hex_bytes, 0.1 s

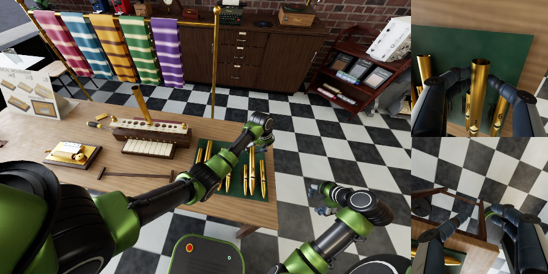R 468 700 195, 9 100 4, 24 1 -97, 39, tips 0 -29 145, 12 28 146, -12 27 146. L 251 706 461, -21 97 8, 97 22 -14, 23, tips 0 20 144, 12 -20 146, -12 -20 146. Base. Head 11 52. Camera 770, 0 79 62, 100 0 0

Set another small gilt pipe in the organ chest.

800800800800800800B058008008008008008008008008008046EF75880D8917D9EE4800800800800800800800800800800800800800800
